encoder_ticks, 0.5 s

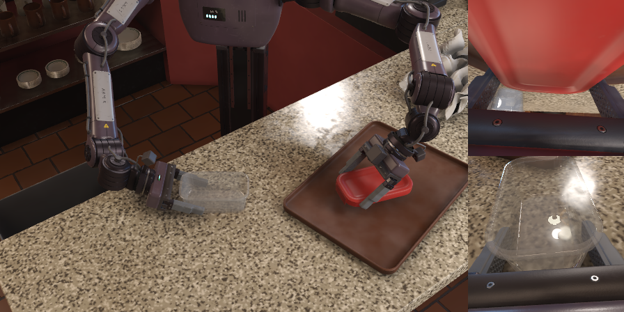R joints 82 15 -128 43 34 61 -80, 633 30 22, -11 93 -34, 99 12 0, 78. L joints 75 70 -72 72 -69 30 34, 572 387 50, 32 -59 -74, 88 47 0, 97. Torso joints 725. Camera 1506 298 1023, -71 -15 -69, -18 98 -2
2982,2223,590,2539,2437,2745,1135,78,2896,2846,1232,2868,1259,2390,2438,97,725

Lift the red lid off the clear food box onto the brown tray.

2978,2221,592,2535,2436,2747,1135,68,2887,2841,1195,2849,1295,2402,2429,87,726
